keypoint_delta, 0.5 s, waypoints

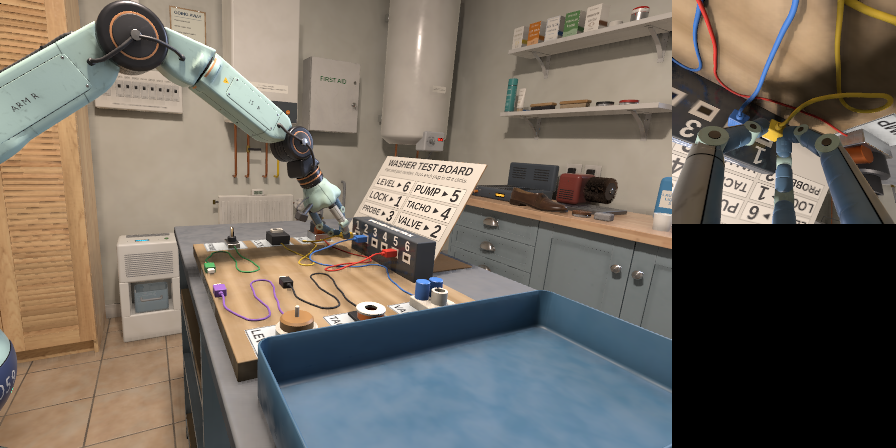R 22 214 920, 48 83 27, -46 -2 89, 10, tips 0 -27 146, 5 3 146, -5 3 146. Base. Camera 1116, 1 21 98, 100 -5 0

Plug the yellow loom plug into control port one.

R510500504504500492496500508t500522491i475485479m525485479 B500500500
